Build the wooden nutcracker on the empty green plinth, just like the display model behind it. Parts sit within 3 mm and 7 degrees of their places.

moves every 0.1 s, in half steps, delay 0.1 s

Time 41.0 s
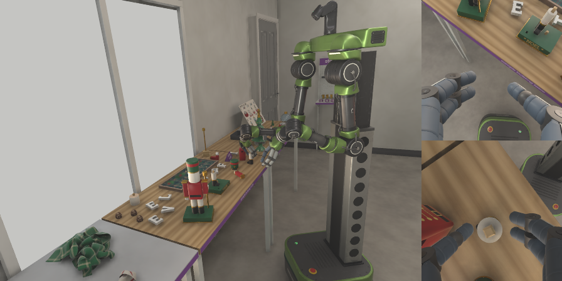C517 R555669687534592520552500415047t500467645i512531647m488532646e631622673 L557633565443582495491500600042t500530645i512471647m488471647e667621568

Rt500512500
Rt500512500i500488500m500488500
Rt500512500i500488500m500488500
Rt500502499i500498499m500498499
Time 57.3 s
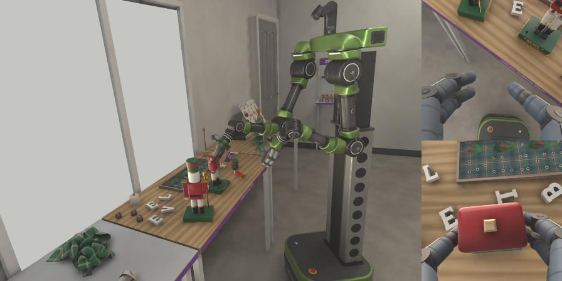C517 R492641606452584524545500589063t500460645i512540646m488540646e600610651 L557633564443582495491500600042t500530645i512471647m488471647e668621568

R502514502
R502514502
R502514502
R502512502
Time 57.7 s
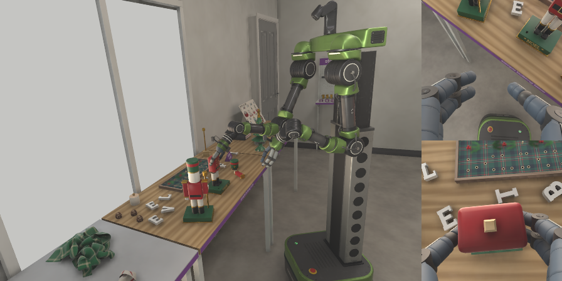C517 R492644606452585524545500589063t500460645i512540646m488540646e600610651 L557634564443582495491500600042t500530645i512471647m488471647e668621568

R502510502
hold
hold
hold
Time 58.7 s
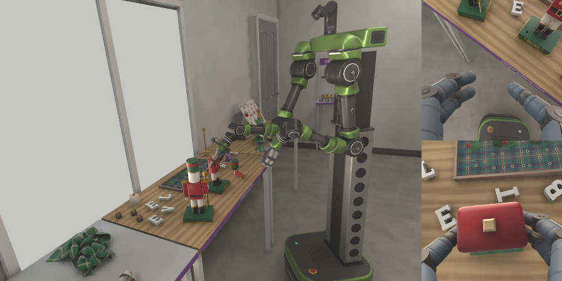C517 R492646605452585524545500589068t500458645i512542646m488542646e601610651 L557634564443582495491500600042t500530645i512471647m488471647e668621568

Rt500491500i500508500m500508500
Rt500493500i500506500m500506500
hold
Rm500501500
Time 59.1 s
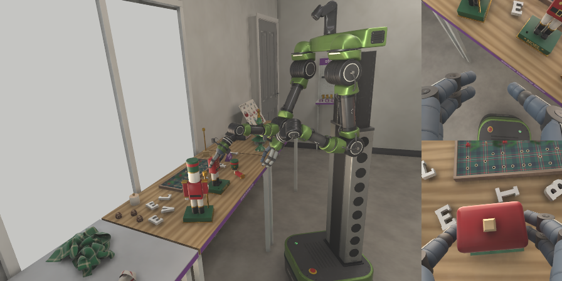C517 R492646605452585524545500589082t500450645i512549646m488549646e601610651 L557633564443582495491500600042t500530645i512471647m488471647e668621568

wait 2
R512482498 L489482484499492496500t500505501i500495500m500495500
R521462492 L472464466499482492500t500514501i500487500m500487500
R538436485500498500500 L452440441500464486500t500515500i500485500m500486500
R555420489500492502500 L437424425499450484500
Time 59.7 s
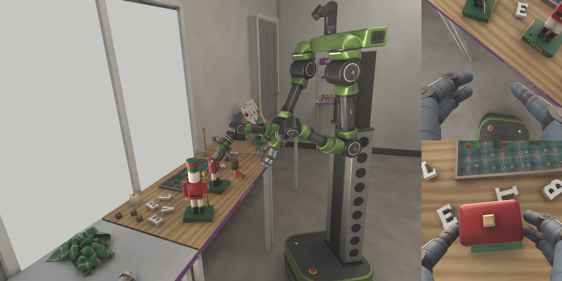C517 R493643605452584524545500589082t500450645i512549646m488549646e601610651 L555631561446584492486501599056t500537646i512465647m488464647e664622568

R577428522500480502500 L436424423501448484500
R598448565502466502500 L446432434500456488500
R611472603504462499500 L466452457501470492500
R617488626504460499500
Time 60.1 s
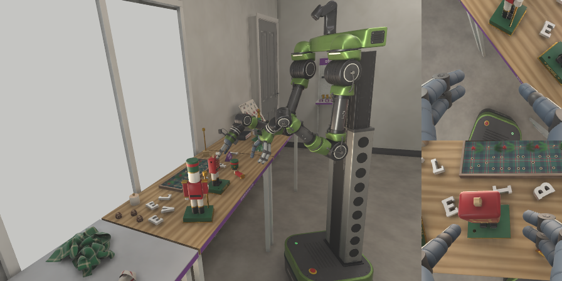C517 R505633608449584519534500594082t500450645i512549646m488549646e608614654 L545620549457588480461502592072t500545645i512456647m488457647e645622563

R618498636502462500500
R619502640502462500500 L500494500
R619504638500464500500
R620506636500466502500
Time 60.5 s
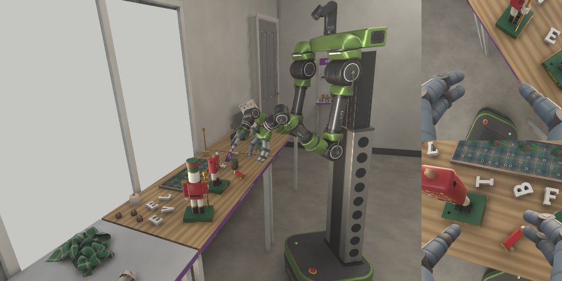C517 R525632631446584507512499599082t500450645i512549646m488549646e631622671 L544618548459588478457503590072t500545645i512456647m488457647e640622561

R618506632500468502500
R615506627501472504500
R601504609499478504500
R583504585499484504500
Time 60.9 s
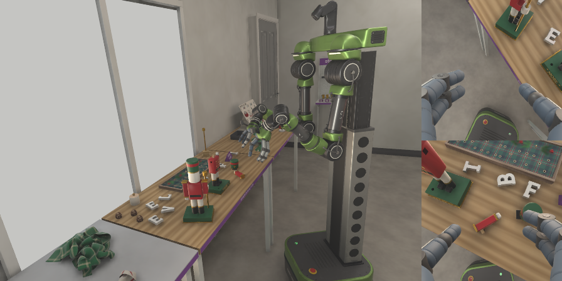C517 R542633651444583498496500600082t500450645i512549646m488549646e651622675 L544618548459588478457503590072t500545645i512456647m488457647e639622561

R556504554
R529502528500494502500
R512500512
R505500505
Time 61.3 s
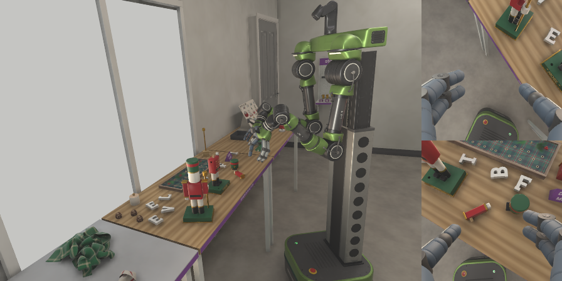C517 R549634657443582495491500600082t500450645i512549646m488549646e658621674 L544618548459588478457503590072t500545645i512456647m488457647e639622561

hold
hold
hold
hold
B502501498
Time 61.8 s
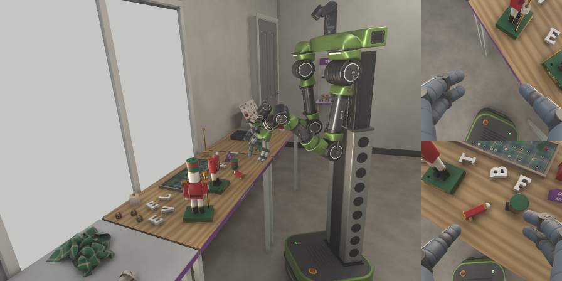C517 R549634658443582495491500600082t500450645i512549646m488549646e659621673 L544618548459588478457503590072t500545645i512456647m488457647e639622561

B508503492
B518506483
B528508473
B536511465
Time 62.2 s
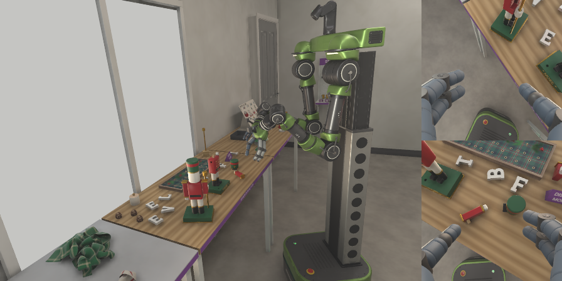C517 R547633660442582497494500600082t500450645i512549646m488549646e657621672 L538617550457588479460503592072t500545645i512456647m488457647e635622561

B543513458
B550515452
B555516447
B558517443
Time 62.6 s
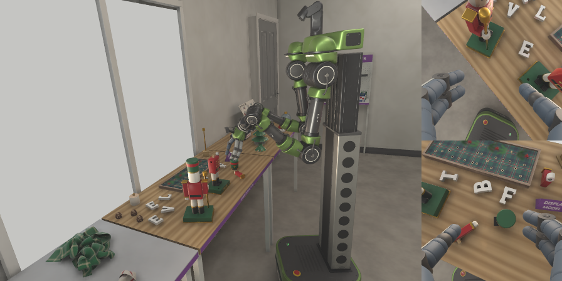C517 R533634668443582504507500600082t500450645i512549646m488549646e645621666 L509618560455588485472503596072t500545645i512456647m488457647e610622558

B560517441
B561516441
B559516442
B556516445
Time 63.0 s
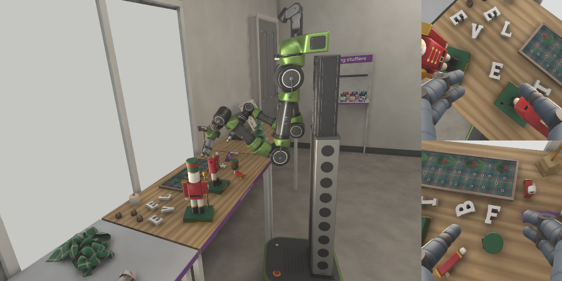C517 R517634682444582514525500597082t500450645i512549646m488549646e628621661 L475618580454588493490503599072t500545645i512456647m488457647e575622560

B552515449
B547514455
B540512461
B532510469
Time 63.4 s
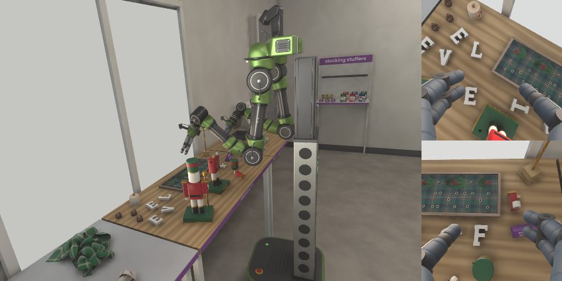C517 R506634695447582522539500592082t500450645i512549646m488549646e613621658 L450618601453588499504503600072t500545645i512456647m488457647e544622567

B523507477
B513504486
hold
hold
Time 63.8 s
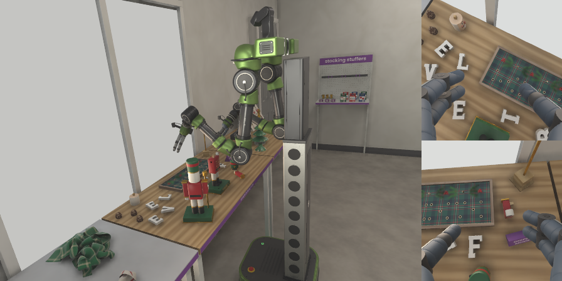C517 R502634702449582525544500590082t500450645i512549646m488549646e606621658 L441618611453588502510503599072t500545645i512456647m488457647e531622572

hold
hold
hold
hold
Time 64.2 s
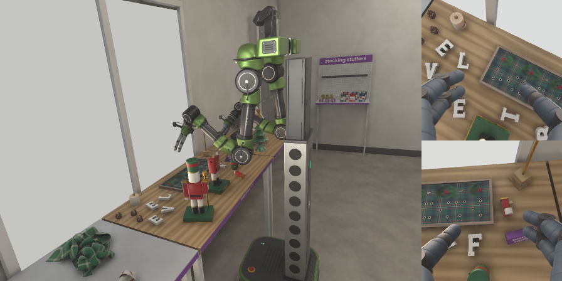C517 R504634701448582525544500590082t500450645i512549646m488549646e605621658 L442618610453588502510503599072t500545645i512456647m488457647e531622572

hold
hold
hold
R504498499 L487510492500492502500
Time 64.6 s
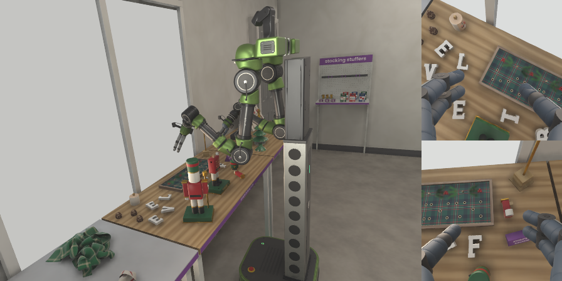C517 R503634702448582525544500590082t500450645i512549646m488549646e605621658 L441618611453588502510503599072t500545645i512456647m488457647e530622572

L463524484498484502500
L435546472498472502500
L414560462498462502500
L399572454499454504500
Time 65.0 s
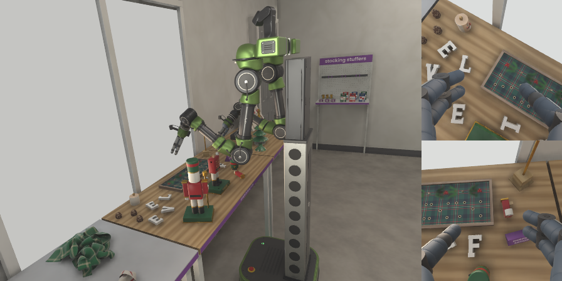C517 R503634702448582525544500590082t500450645i512549646m488549646e605621658 L433624607453588496498503600072t500545645i512456647m488457647e529622572

L390578448497450507500
L385582446497450507500
L383584445497450507500
L383584443499452506500
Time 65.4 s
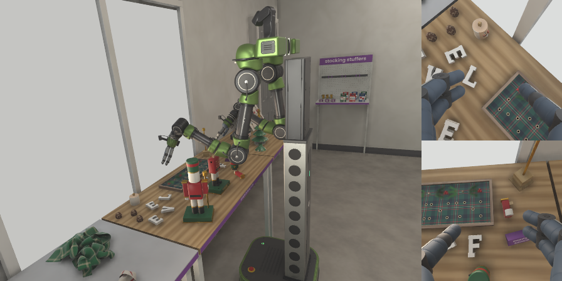C517 R503634702448582525544500590082t500450645i512549646m488549646e605621658 L418635600453587484475504597072t500545645i512456647m488457647e525621573

L383584443499452506500
L383584443499452506500
L385584440499454508500
L389582442501456508500
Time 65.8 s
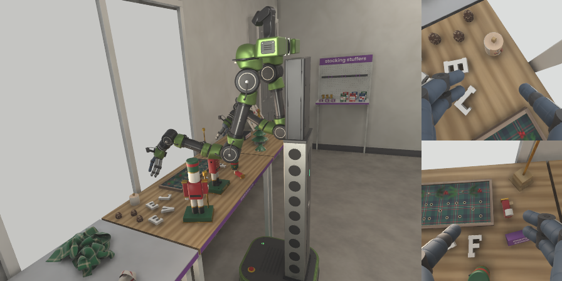C517 R503634702448582525544500590082t500450645i512549646m488549646e605621658 L399648591457586472451504587072t500545645i512456647m488457647e516619574

L395578445503460508500
L410566450503466508500
L428552459503474506500
L455532473503484504500
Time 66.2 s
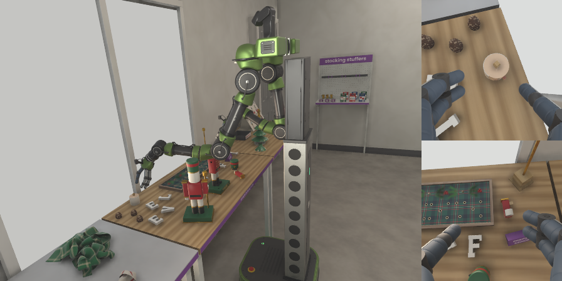C517 R503634702448582525544500590082t500450645i512549646m488549646e605621658 L382661582462585464432501574072t500545645i512456647m488457647e501613575

hold
L495504495500496502500
L500500498
hold
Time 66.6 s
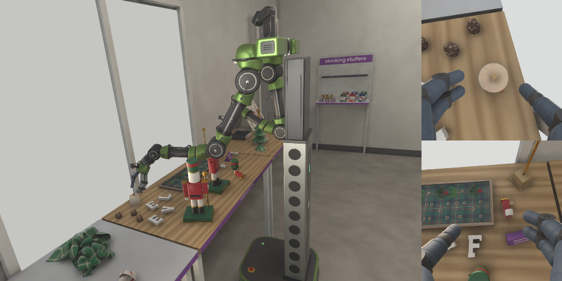C517 R503634702448582525544500590082t500450645i512549646m488549646e605621658 L379663580462585463430500571072t500545645i512456647m488457647e498611575

hold
L493520497
L489542494
L484558490502498500500
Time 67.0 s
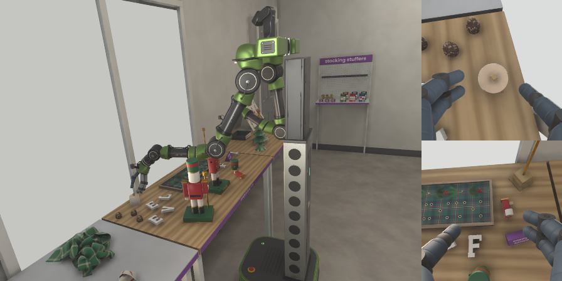C517 R503634702448582525544500590082t500450645i512549646m488549646e605621658 L378665580462585462430500571072t500545645i512456647m488457647e498611575

L484564489
L488556488
L492544489
L497528492
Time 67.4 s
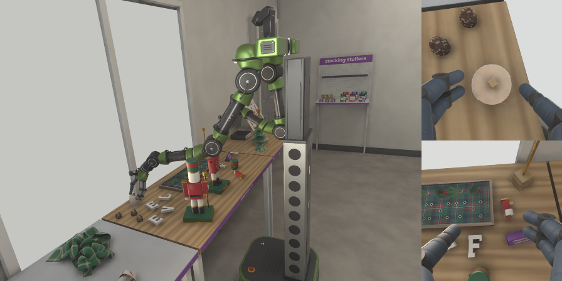C517 R503634702448582525544500590082t500450645i512549646m488549646e605621658 L376674578463585463429500570072t500545645i512456647m488457647e493609575

hold
hold
Lt500496500i500504500m500504500
Lt500488500i500512500m500512500
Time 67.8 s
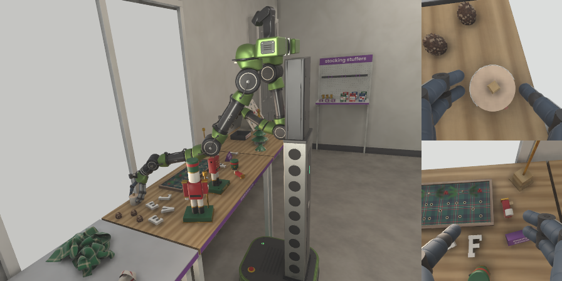C517 R503634702448582525544500590082t500450645i512549646m488549646e605621658 L375677577463585463429500570072t500545645i512456647m488457647e492608575

Lt500488500
Lt500488500i500512500m500512500
Lt500488500i500512500m500512500
Lt500497499i500502499m500503499
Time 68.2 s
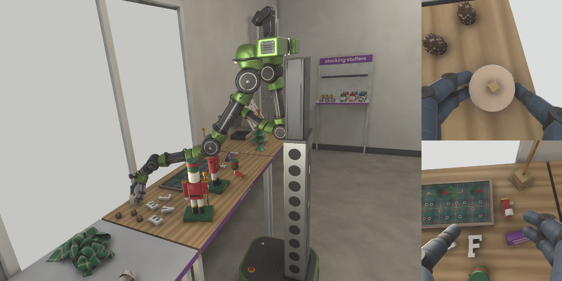C517 R503634702448582525544500590082t500450645i512549646m488549646e605621658 L375677577463585463429500570047t500533646i512468647m488468647e491608575

Lt500494498i500503499m500505498
Lt500490497i500506498m500509497
Lt500488497i500508498
Li500509499m500511498
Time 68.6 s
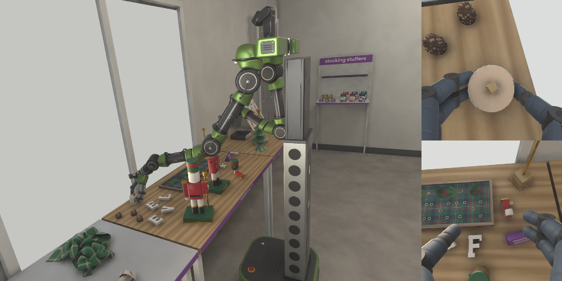C517 R503634702448582525544500590082t500450645i512549646m488549646e605621658 L375677577463585463429500570044t500531645i512470646m488469647e492608575

Lt500488498
hold
Li500508498m500511498
hold
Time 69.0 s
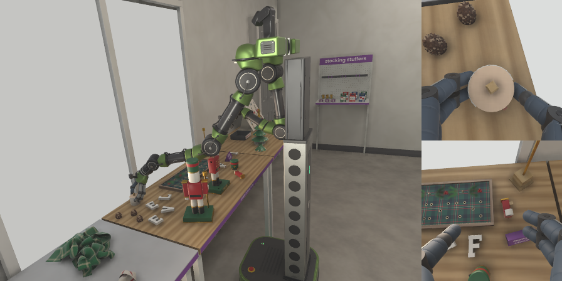C517 R503634702448582525544500590082t500450645i512549646m488549646e605621658 L375677577463585463429500570044t500531645i512470647m488469647e492608575

hold
hold
hold
L502496502
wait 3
L502480502
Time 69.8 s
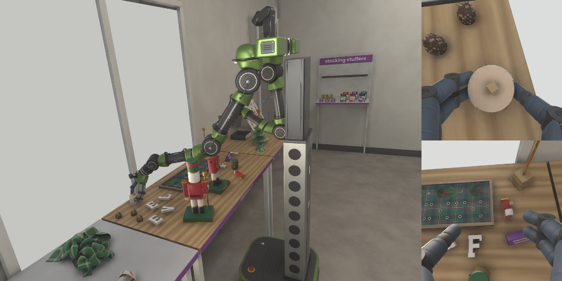C517 R503634702448582525544500590082t500450645i512549646m488549646e605621658 L375677578463585463429500570044t500531645i512470646m488469647e492608575

L507460503500502500500
L520438511500512500500
L540426524498522500500
L572430543500532500500
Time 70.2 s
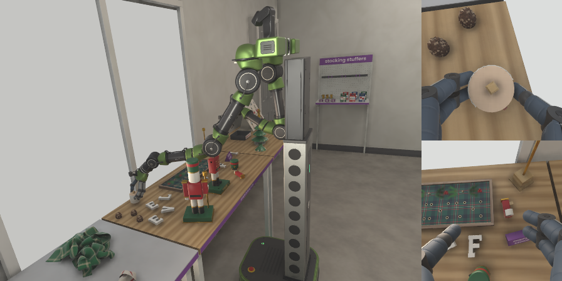C517 R503634702449582525544500590082t500450645i512549646m488549646e605621658 L376671579462585464431500572044t500531645i512470646m488469647e496610575

L602442562500542498500
L624458576500548498500
L636468583499552496500
L640472584499554496500
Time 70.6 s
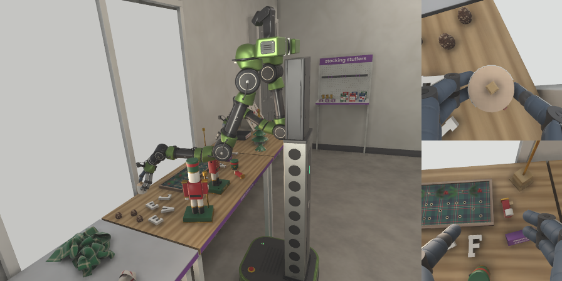C517 R503634702448582525544500590082t500450645i512549646m488549646e605621658 L391663588455585473448500586044t500531645i512470646m488469647e513618574

L642472584499558496500
L642472584499560496500
L642472584500562498500
L642474582499564496500
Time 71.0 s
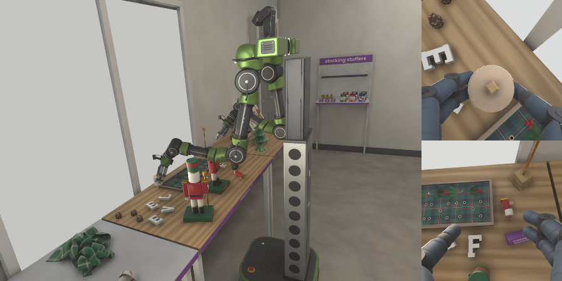C517 R503634702448582525544500590082t500450645i512549646m488549646e605621658 L412658601450586487477502597044t500531645i512470646m488469647e530622572

L643476579499564496500
L643476579499566494500
L643476577499568492500
L639476576496570488500
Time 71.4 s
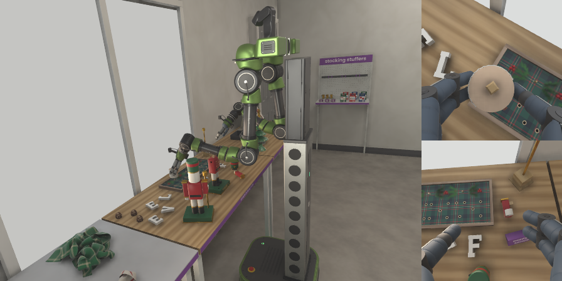C517 R503634702448582525544500590082t500450645i512549646m488549646e605621658 L432655613450586501506503600044t500531645i512470646m488469647e540623570

L632478571496568487500
L614482560493560485500
L593488547494548487500
L562494528496532490500
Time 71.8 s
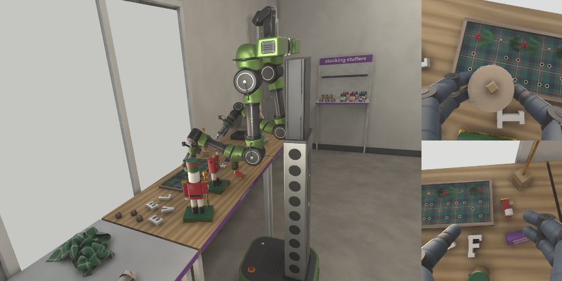C517 R503634702448582525544500590082t500450645i512549646m488549646e605621658 L452652624458589516541504591044t500531645i512470646m488469647e546623567

hold
L515498506499506496500
hold
hold
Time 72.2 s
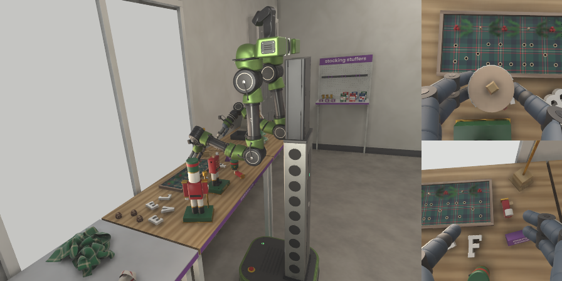C517 R503634702448582525544500590082t500450645i512549646m488549646e605621658 L460651628464591519553503585044t500531645i512470646m488469647e546623567

hold
hold
R502490498e500490500 L502490498e498490500
R502474498e500476500 L502474498e498476500
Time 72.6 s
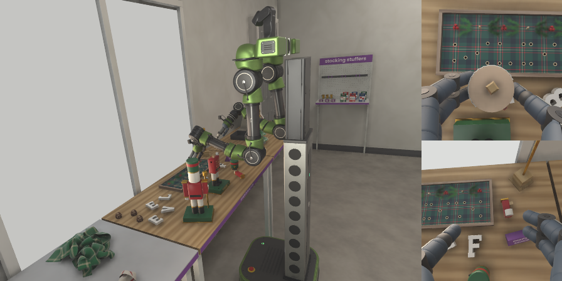C517 R503634702448582525544500590082t500450645i512549646m488549646e605621658 L460651628464591519553503585044t500531645i512470646m488469647e546623567

R502454498e498460502 L502454498e498460500
R502438500e494450503 L502438500e496450503
R502432500e494446503 L502432500e496444503
R502436500e496444503 L502434500e496442503
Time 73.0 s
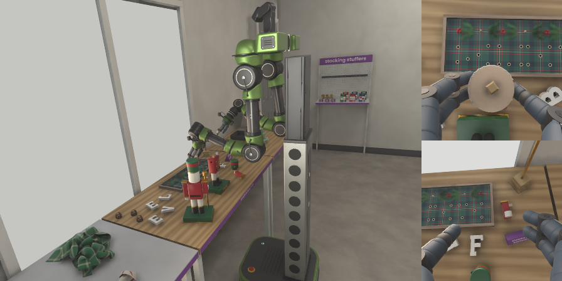C517 R503625702448582525544500590082t500450645i512549646m488549646e605614658 L460643628464591519553503585044t500531645i512470646m488469647e545616567

R502440500e498442500 L502438500e498442500
R502442500e500442500 L502442500e498442500
R502448500e502442498 L502448498e500442500
R502462498e506448497 L502464498e502450500
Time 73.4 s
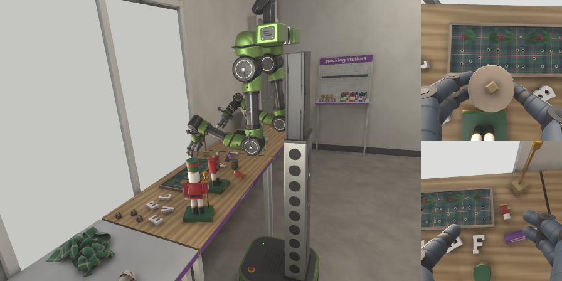C517 R503616702448582525544500590082t500450645i512549646m488549646e604605658 L460633628464591519553503585044t500531645i512470646m488469647e545607567

hold
hold
L502496500
R502498500
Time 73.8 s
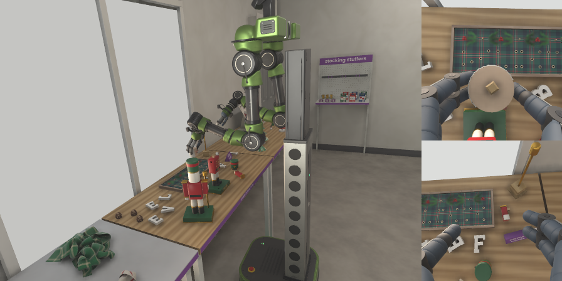C517 R503614702448582525544500590082t500450645i512549646m488549646e605601658 L460631628464592519553503585044t500531645i512470646m488469647e546603567

hold
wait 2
B499505500
B497517500
B494532500
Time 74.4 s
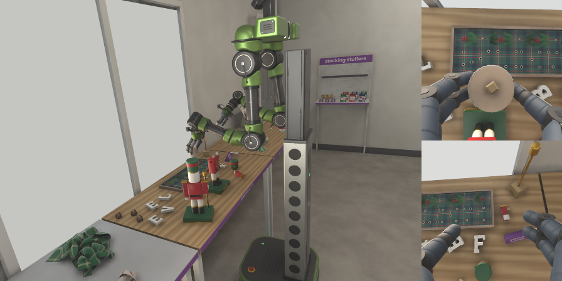C517 R503614701448582525544500590082t500450645i512549646m488549646e605601657 L460631628464591519553503585044t500531645i512470646m488469647e545603567

B491543500
B490548500
B491545500
B493534500
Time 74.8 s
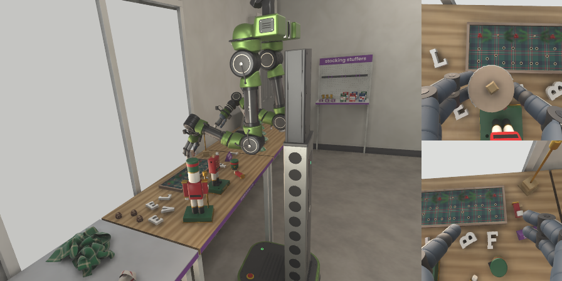C517 R498614682448582525544500590082t500450645i512549646m488549646e600601637 L455631608464591519553503585044t500531645i512470646m488469647e540603546

B496518500
hold
hold
hold
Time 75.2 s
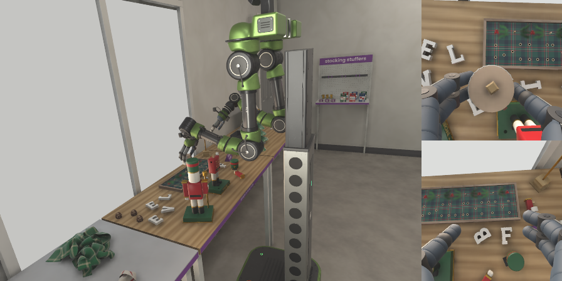C517 R496614675449582526544500590082t500450645i512549646m488549646e598601632 L453631601464591519553503585044t500531645i512470646m488469647e539603541

hold
hold
hold
hold
